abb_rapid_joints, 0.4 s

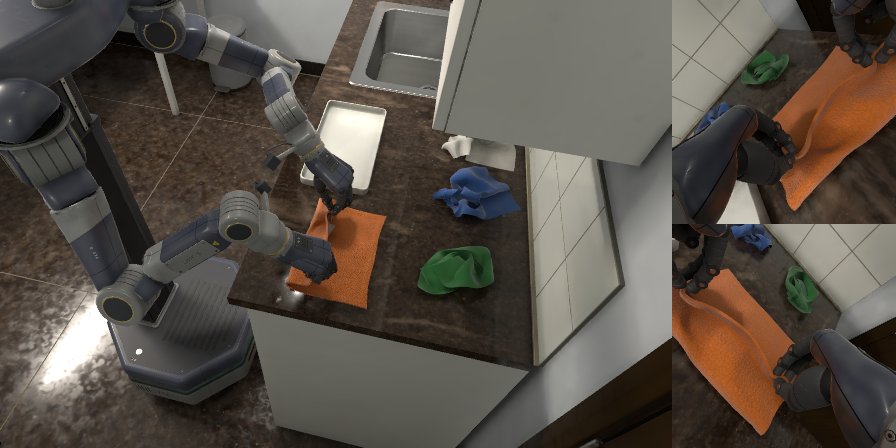R joints 34 32 -44 105 23 -86 5, 526 -162 952, 5 1 -100, 96 27 5, 0, tips 16 43 122, 23 57 125, 6 56 124, -10 43 56, -22 42 51. L joints 25 58 -76 99 29 -79 47, 522 18 953, 5 -2 -100, -96 28 -6, 0, tips 17 -44 122, 24 -55 125, 5 -51 124, -11 -43 56, -22 -41 51. Torso joints 604. Base. Camera 658 -655 1761, -11 61 -79, 97 23 3
T_ROB_R: MoveAbsJ [34.0,32.4,-43.8,104.7,23.1,-86.1,5.2], vmax, fine, tool0;
T_ROB_R: g_MoveTo 0.0;
T_ROB_R: Set_thumb [16.1,43.4,121.9];
T_ROB_R: Set_index [22.9,57.2,124.7];
T_ROB_R: Set_middle [5.8,55.8,123.6];
T_ROB_R: Set_ring [-10.0,43.2,55.7];
T_ROB_R: Set_little [-22.0,41.7,50.6];
T_ROB_L: MoveAbsJ [25.0,57.5,-75.9,98.7,29.0,-78.8,47.3], vmax, fine, tool0;
T_ROB_L: g_MoveTo 0.0;
T_ROB_L: Set_thumb [17.0,-43.7,122.5];
T_ROB_L: Set_index [24.2,-55.1,125.2];
T_ROB_L: Set_middle [4.6,-51.4,123.8];
T_ROB_L: Set_ring [-10.6,-42.9,55.8];
T_ROB_L: Set_little [-22.2,-41.4,51.1];
Set_torso [603.5];
Set_base [0.0,0.0,0.0];

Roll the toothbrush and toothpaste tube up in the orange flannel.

T_ROB_R: MoveAbsJ [32.0,35.3,-43.5,100.7,24.4,-89.1,6.1], vmax, fine, tool0;
T_ROB_R: Set_thumb [16.4,53.3,117.9];
T_ROB_R: Set_index [22.5,50.5,122.6];
T_ROB_R: Set_middle [5.5,51.8,121.6];
T_ROB_R: Set_ring [-10.4,42.7,55.7];
T_ROB_R: Set_little [-21.4,41.1,51.0];
T_ROB_L: MoveAbsJ [23.0,58.7,-74.2,94.2,33.8,-80.2,44.9], vmax, fine, tool0;
T_ROB_L: Set_thumb [17.7,-62.1,114.0];
T_ROB_L: Set_index [21.0,-44.0,120.8];
T_ROB_L: Set_middle [5.3,-43.6,119.3];
T_ROB_L: Set_ring [-10.8,-43.1,55.4];
T_ROB_L: Set_little [-21.9,-41.4,51.1];
Set_base [-0.2,0.0,0.0];
